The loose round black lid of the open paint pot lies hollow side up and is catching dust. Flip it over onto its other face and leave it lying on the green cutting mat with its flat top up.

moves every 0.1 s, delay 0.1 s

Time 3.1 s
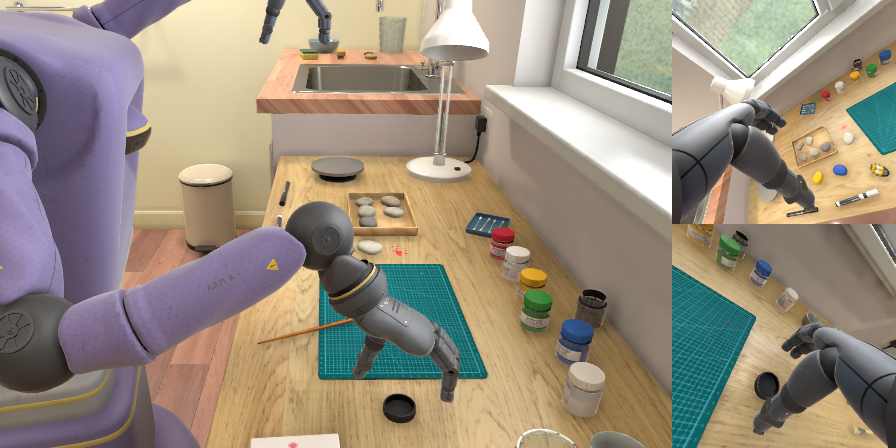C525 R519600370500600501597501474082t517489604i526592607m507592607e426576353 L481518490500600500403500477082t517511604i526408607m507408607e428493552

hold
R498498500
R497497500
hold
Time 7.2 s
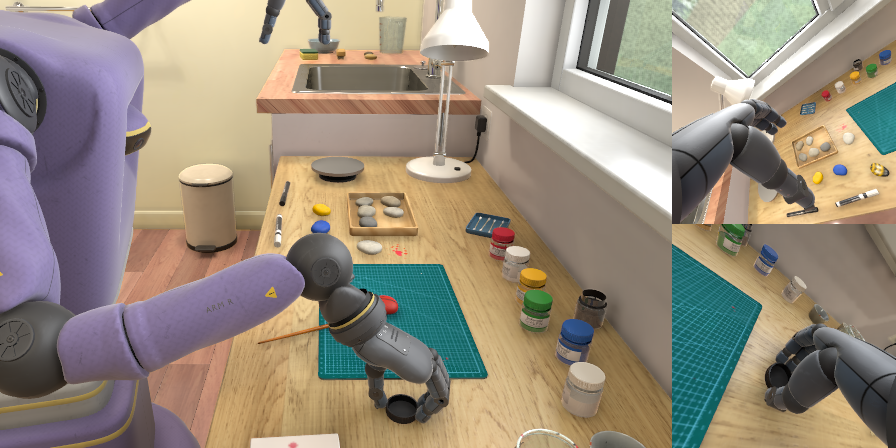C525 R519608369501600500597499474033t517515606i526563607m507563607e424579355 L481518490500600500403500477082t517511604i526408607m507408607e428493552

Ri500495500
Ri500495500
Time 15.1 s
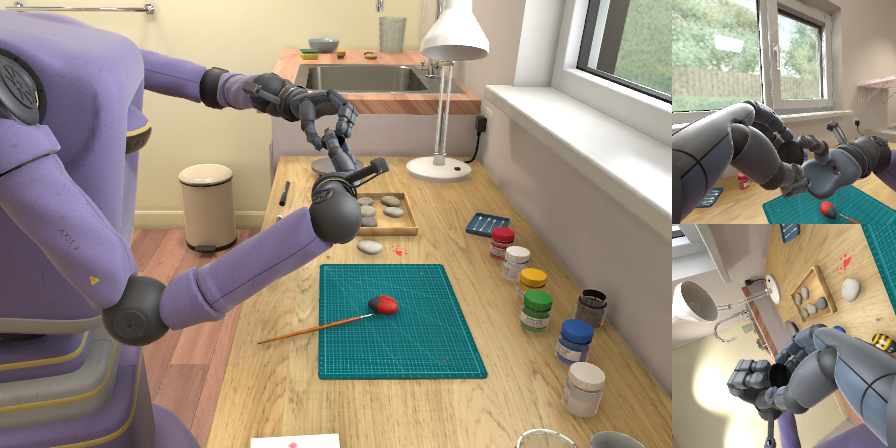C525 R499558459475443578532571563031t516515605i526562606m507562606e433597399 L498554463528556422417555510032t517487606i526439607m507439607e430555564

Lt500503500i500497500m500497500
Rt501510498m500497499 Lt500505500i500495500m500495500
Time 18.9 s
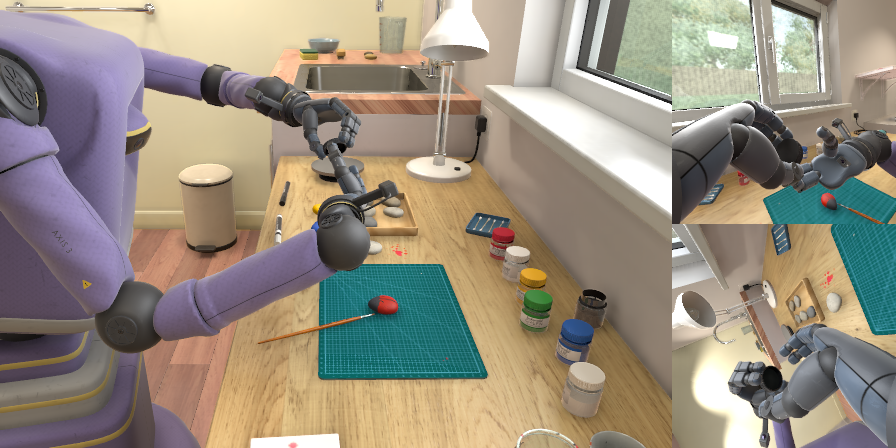C525 R502563446475443578532571563064t517500606i526580607m507580607e433596392 L500559461525564427416552516031t517485606i526439606m507439606e433549561

R506495460 L504522488515502504500
R506495460 L505523488516502504500
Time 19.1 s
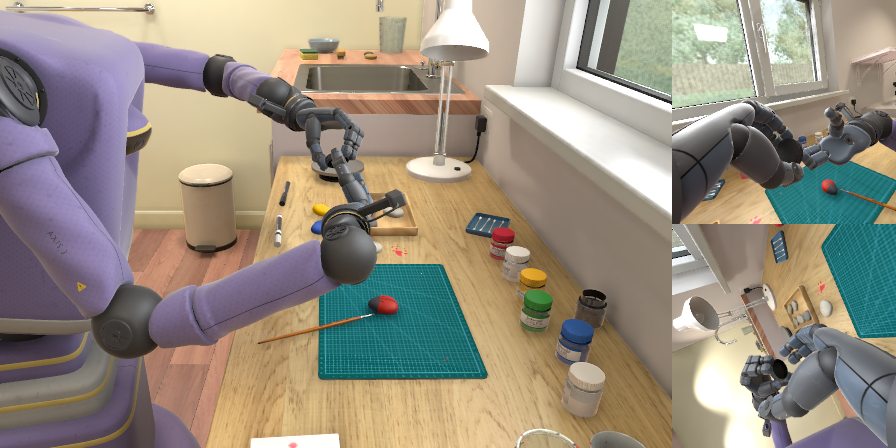C525 R503562439475443578532571563064t517500606i526580607m507580607e433595389 L500563459523570432415549521031t517485606i526439606m507439606e434546559

R506495461 L505523488517502504500
R506495461 L504523488517502504500
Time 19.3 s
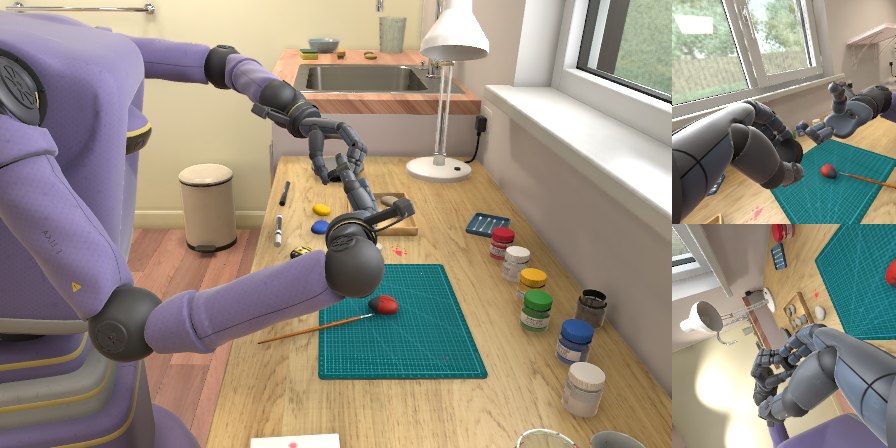C525 R505561430475443578532571563064t517500606i526580607m507580607e435593385 L502568457520578440414543528031t517485606i526439606m507439606e437541555

R505495462 L504523488517502504500
R504495467 L505523488516502504500e506486464
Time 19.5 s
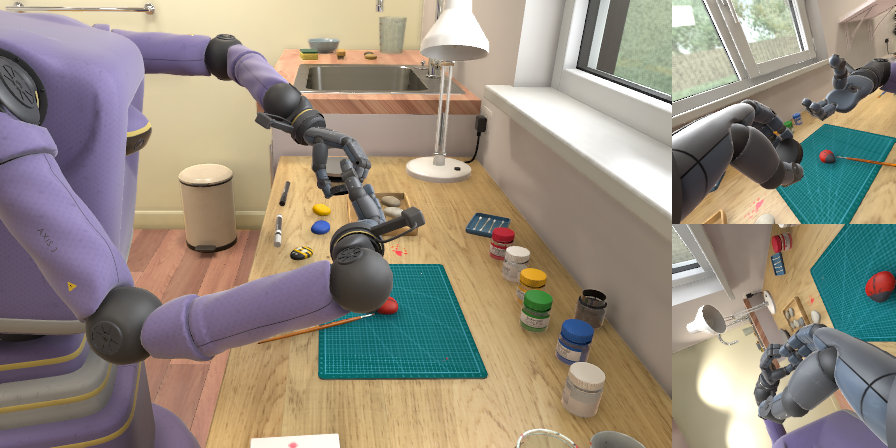C525 R507561420475443578532571563064t517500606i526580607m507580607e436589379 L503575453515587453413535536031t517485606i526439606m507439606e440533545

R504496473 L505523487516502504500e504500464
R503496480 L504523487516502504500e502512464
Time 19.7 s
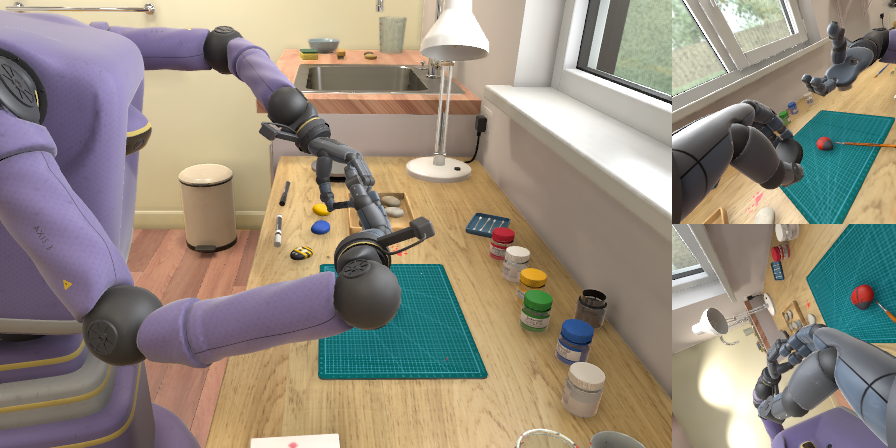C525 R508560413475443578532571563064t517500606i526580607m507580607e438586377 L504581451512592464413528541031t517485606i526439606m507439606e441532537

R501497486 L503525487516502504500t501489498i500507498e500520463
R499497493 L503526489516502503500e497524462
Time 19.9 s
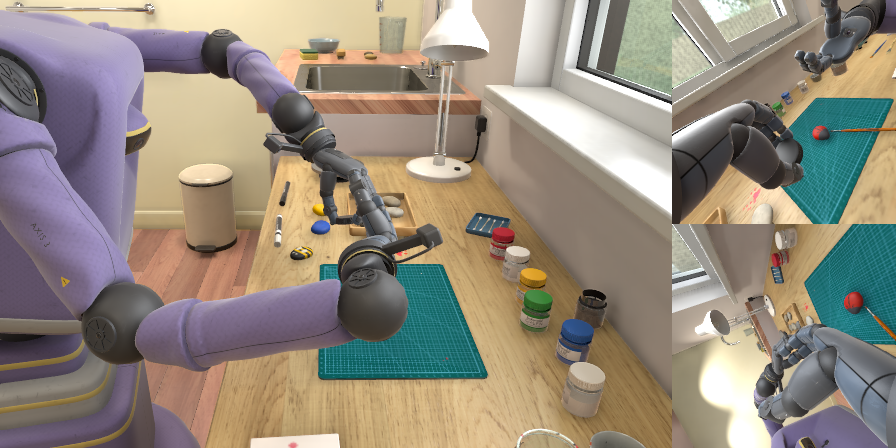C525 R508560409475442578532571563064t517500606i526580607m507580607e438586376 L505585449509596472413522544031t517485606i526439606m507439606e441533533

L502529491515502503500e494526462
R499498501 L500527495511501503500e493524469
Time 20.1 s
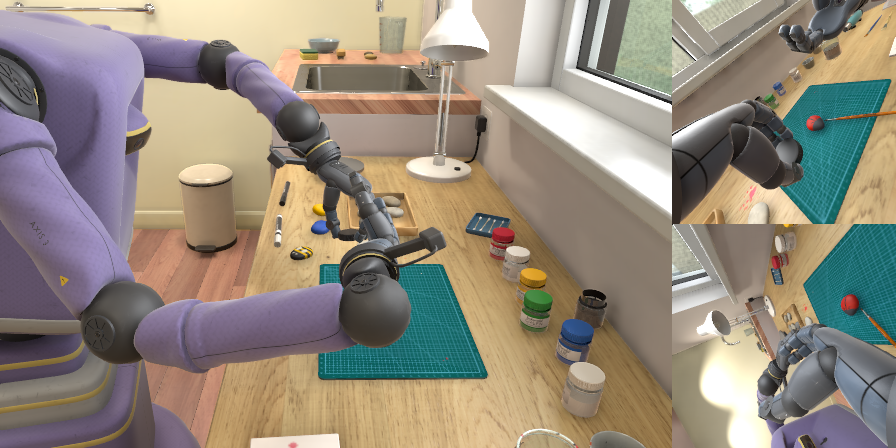C525 R508559407475443578532571563064t517500606i526580607m507580607e438585375 L506591446506598484413514548031t517485606i526439606m507439606e440538526

L499522498508501502500e492521478
L499516501506501500500e494516484
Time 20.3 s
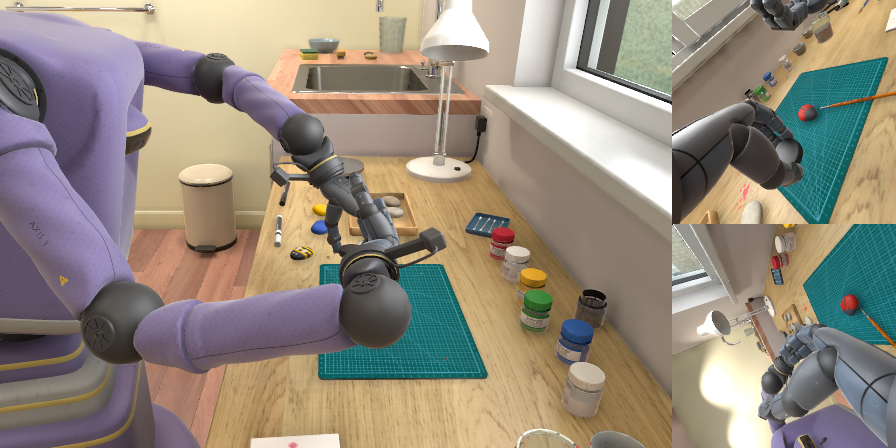C525 R509559407475442578532571563064t517500606i526580607m507580607e438585375 L506598445503600492413507549031t517485606i526439606m507439606e439543519

L498512501504501500500e495511488
L498505501
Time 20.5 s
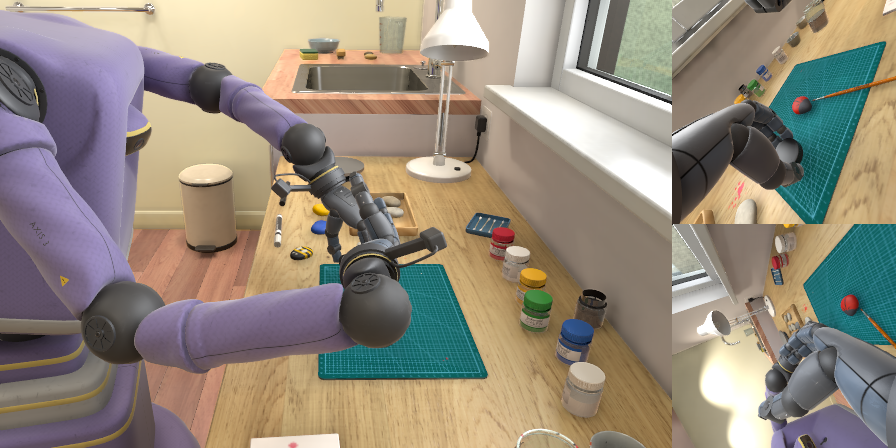C525 R509559407475443578532571563064t517500606i526580607m507580607e439585375 L507602445503600497414504550031t517485606i526439606m507439606e438547516

hold
hold
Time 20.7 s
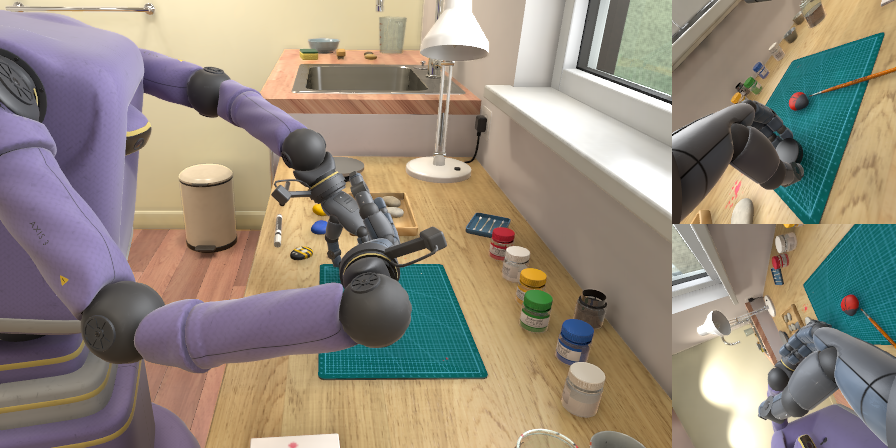C525 R509559407475443578532571563064t517500606i526580607m507580607e439585375 L507604445502600499414503551031t517485606i526439606m507439606e437548514

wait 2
R499499502
L498499502
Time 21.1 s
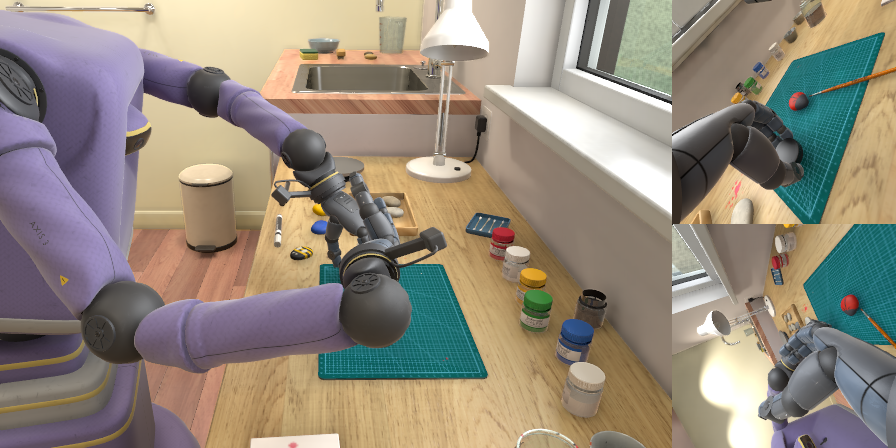C525 R509559407475443578532571563064t517500606i526580607m507580607e439585375 L507604445503600499414503551031t517485606i526439606m507439606e437548514

hold
hold
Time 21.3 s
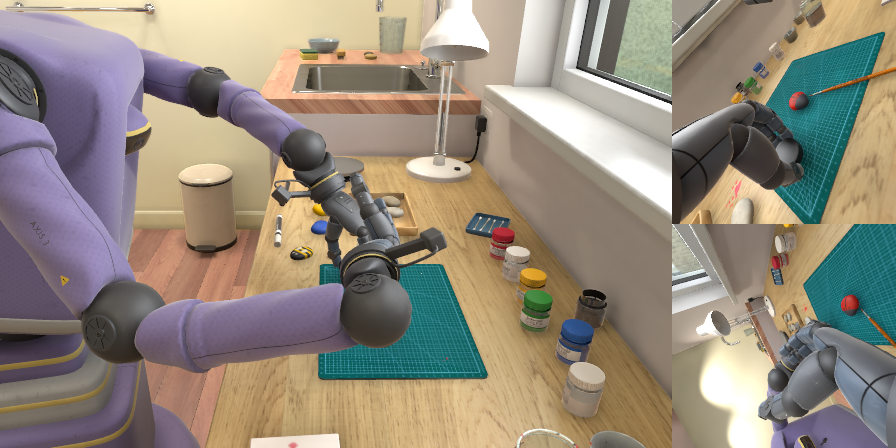C525 R509560407475443578532571563064t517500606i526580607m507580607e439585375 L507604446503600499414503551031t517485606i526439606m507439606e437548515

hold
L498499500
L497501500
L497503500e497508496
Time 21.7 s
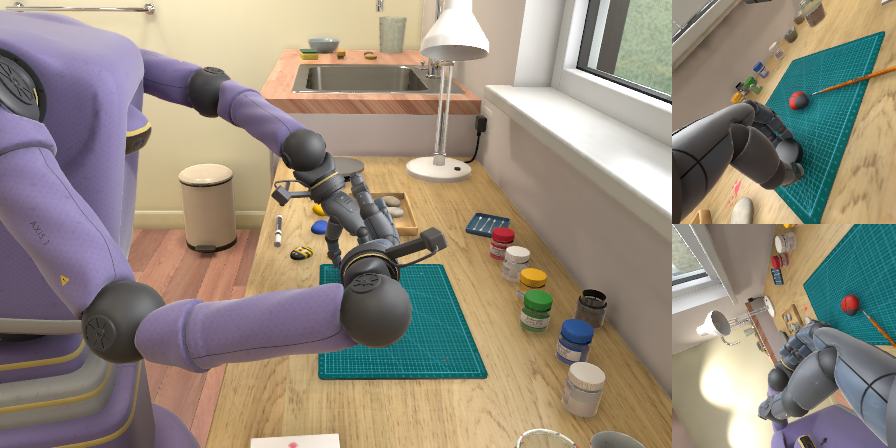C525 R509560407475443578532571563064t517500606i526580607m507580607e439585375 L507604445503600499414503551031t517485606i526439606m507439606e437548514

L498504501e497510496
L498504501
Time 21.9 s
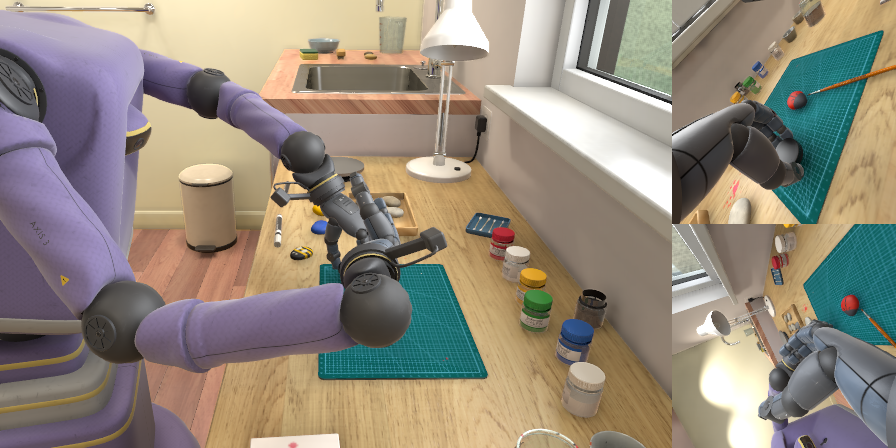C525 R509560407475443578532571563064t517500606i526580607m507580607e439585375 L506605445503600499414503551031t517485606i526439606m507439606e437549514

L498504501
L498503501
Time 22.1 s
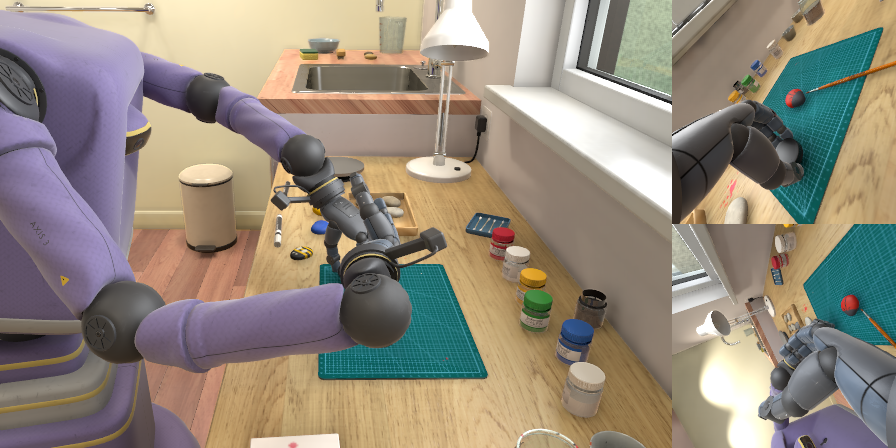C525 R509560408475443578532571563064t517500606i526580607m507580607e439585375 L506607445502600499414503551031t517485606i526439606m507439606e436551514

L498503501
L498504501
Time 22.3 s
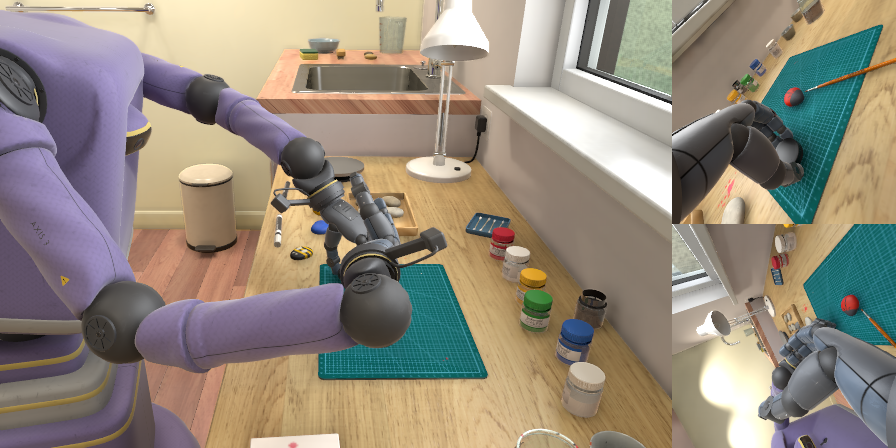C525 R509560407475443578532571563064t517500606i526580607m507580607e439585375 L506608445503600499414503551031t517485606i526439606m507439606e436552514

L498498501
hold
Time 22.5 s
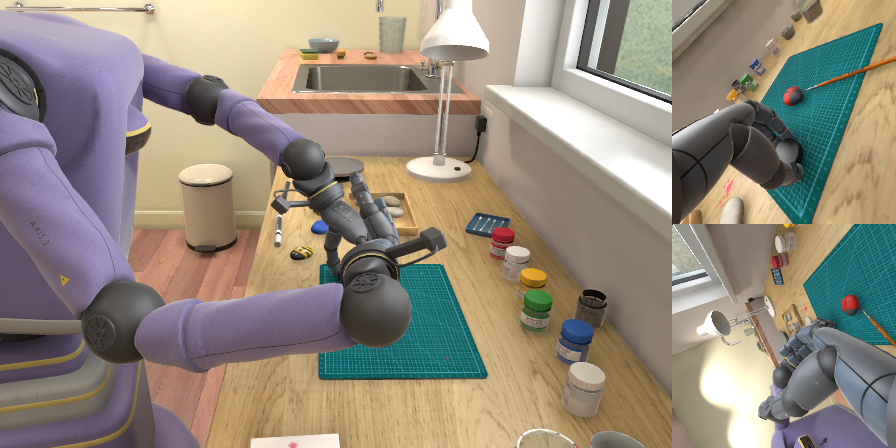C525 R509559407474443578532571563064t517500606i526580607m507580607e439585375 L506608445503600499414503551031t517485605i526439606m507439606e436552513

hold
hold
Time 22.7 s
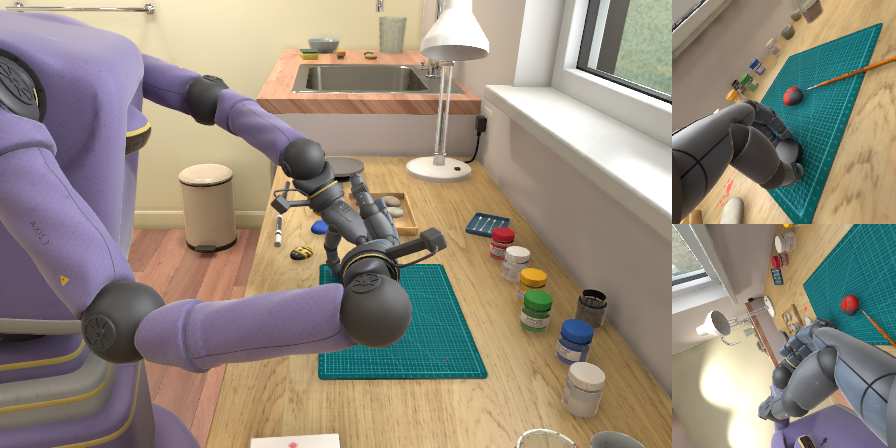C525 R509560407475443578532571563064t517500606i526580607m507580607e439585375 L506608445502600499414503551031t517485605i526439606m507439606e436552513

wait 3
L499499501t500491499i500506499
Lt500496500i500502500m500501500
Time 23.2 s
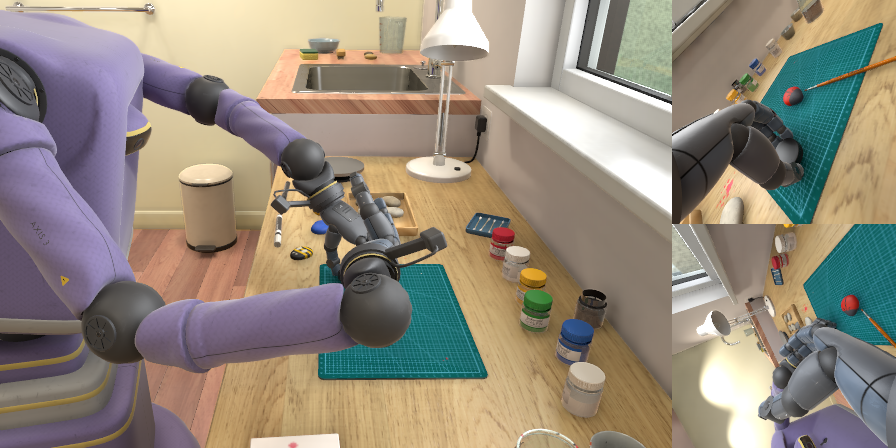C525 R509560407475443578532571563064t517500606i526580607m507580607e439585375 L506608445503600499414503551031t517485605i526439606m507439606e436552513

Lt500501500i500499500m500499500
L498498501t500503500i500497500m500497500
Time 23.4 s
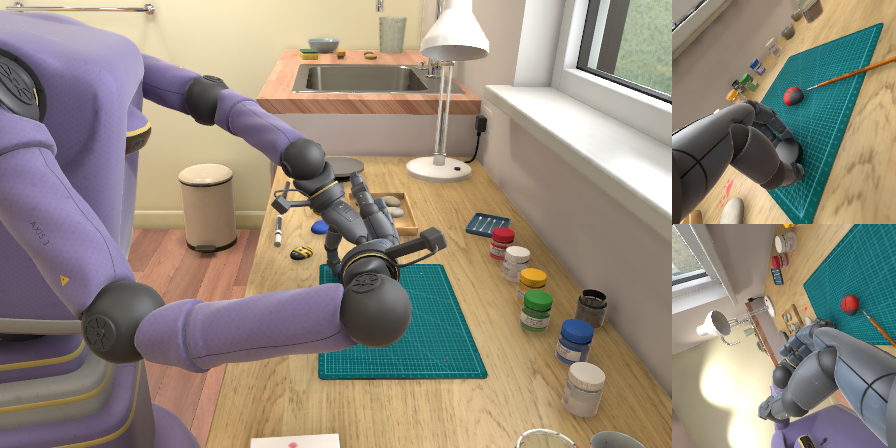C525 R509560407475443578532571563064t517500606i526580607m507580607e439585375 L506608445503600499414503551032t517485606i526438607m507438607e436552513

L497495501t500505500i500496500m500496500
L498489501t500514500i500484500m500484500
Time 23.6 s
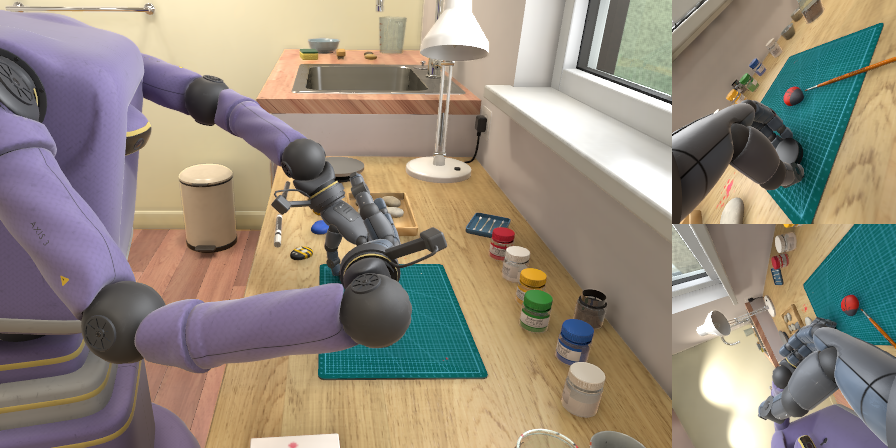C525 R509560407475443578532571563064t517500606i526580607m507580607e439585375 L506608445502600499414503551034t517486606i526437607m507437607e436552513

L498477501i500484500m500484500
L498466502t499508500
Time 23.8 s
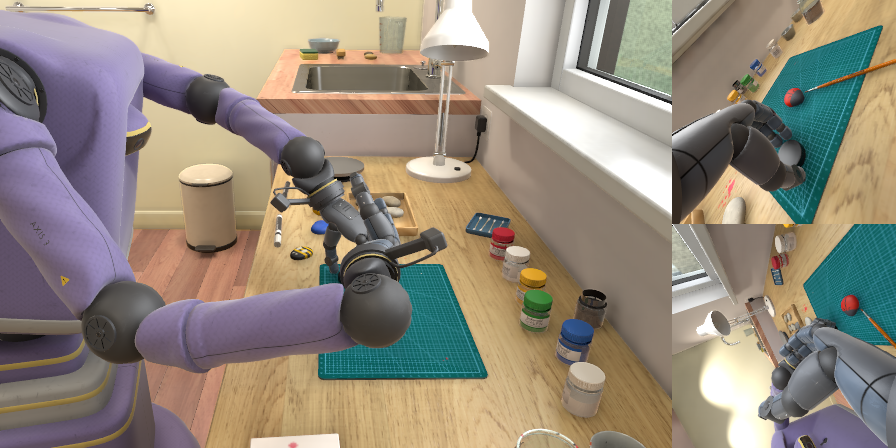C525 R509560407475443578532571563064t517500606i526580607m507580607e439585375 L506606445503600499414503551044t517491606i526432607m507432607e436551514

L497458502
L497455501i500499500m500499500
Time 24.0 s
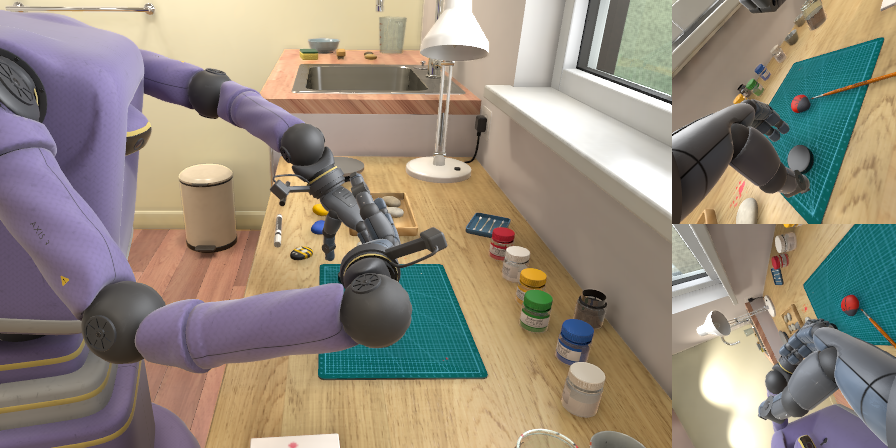C525 R509560407475443578532571563064t517500606i526580607m507580607e439585375 L506599445503600499414503551062t517499606i526421607m507421607e438548516

L497462501
L498472501e502484500
